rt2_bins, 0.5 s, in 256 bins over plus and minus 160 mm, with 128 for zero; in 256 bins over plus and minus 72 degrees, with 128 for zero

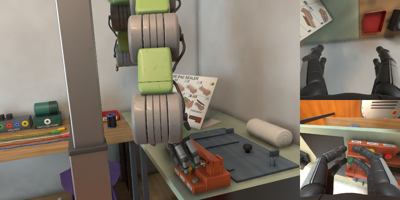R 179 -175 89, 29 -25 -93, -2 97 -26, 12, tips 19 -14 146, 18 14 147, -18 14 147, -18 -14 147. L 184 770 329, 5 25 -97, -99 12 -2, 126, tips 18 74 147, 18 -74 147, -18 -74 147, -18 74 147. Base. Camera -116 -852 472, 25 94 -22, 96 -27 -6

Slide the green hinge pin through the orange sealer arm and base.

0 144 129 128 128 128 128 230 128 128 128 128 128 128 128 128 128 128 128 127 128 128 128 128 128 128 0 128 128 128 128 128 128 128 128 128 128 128 128 128 128 128
